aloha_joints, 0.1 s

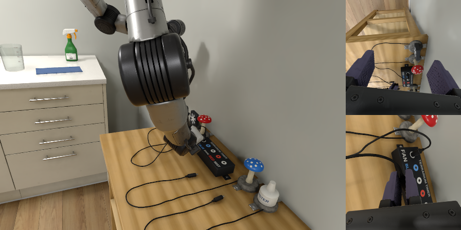R joints -30 41 -27 89 54 14 101, 245 -334 924, 78 29 -55, 62 -39 68, 11. L joints 42 10 -70 87 44 -89 119, 445 -37 1091, 1 -8 -100, 79 -61 6, 94. Torso joints 760. Base. Camera -323 -729 1375, 67 59 -45, 69 -72 8
[0.727, 0.173, -1.230, 1.521, 0.759, -1.552, 2.083, 1.00, -0.518, 0.720, -0.474, 1.552, 0.936, 0.239, 1.759, 0.12, 0.760, 0.000, 0.000, 0.000]

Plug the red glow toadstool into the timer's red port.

[0.728, 0.174, -1.230, 1.523, 0.760, -1.555, 2.084, 1.00, -0.501, 0.703, -0.510, 1.476, 0.977, 0.474, 1.967, 0.00, 0.759, 0.000, 0.000, 0.000]
